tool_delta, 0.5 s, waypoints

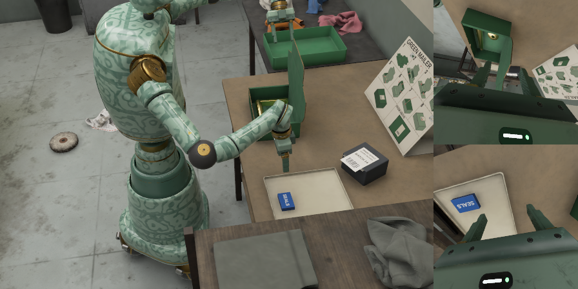R 163 1182 1242, 8 100 1, -11 0 99, 86. L 221 1031 1819, 9 76 -64, 99 -2 12, 60. Base. Camera 1282, -4 66 75, 100 6 0

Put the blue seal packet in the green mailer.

R515384510500501499500 L500500501 B500500500
